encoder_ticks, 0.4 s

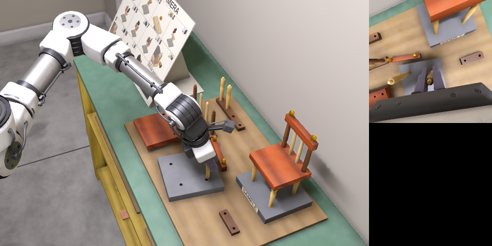R joints -49 103 96 119 -79 -69 -65, 741 -84 98, 36 -5 -93, -15 -99 -1, 13. Torso joints 615. Base. Camera 323 -761 1020, 32 64 -70, 90 -43 2
1489,3219,3139,3400,1149,1263,1310,13,615,0,0,2048

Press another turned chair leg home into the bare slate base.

1489,3216,3143,3402,1155,1265,1307,0,615,0,0,2048
